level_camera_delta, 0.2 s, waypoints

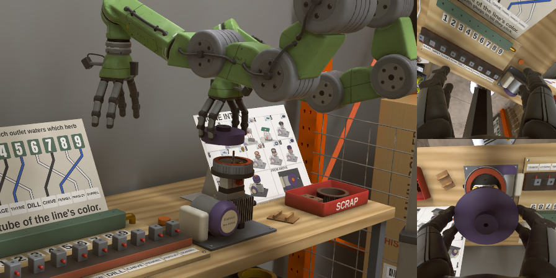R 58 369 1817, -1 100 1, -72 0 -69, 105, tips 19 -61 148, 18 60 147, -18 60 147, -18 -61 147. L -202 306 1615, 0 100 0, 30 0 95, 126, tips 18 74 147, 18 -74 147, -18 -74 147, -18 74 147. Base. Camera 635, 1 21 98, 100 -5 0

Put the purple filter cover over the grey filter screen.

R526508474499500498485t500512501i500479501m500478501r500524502 L500500500500501499500 B500500500
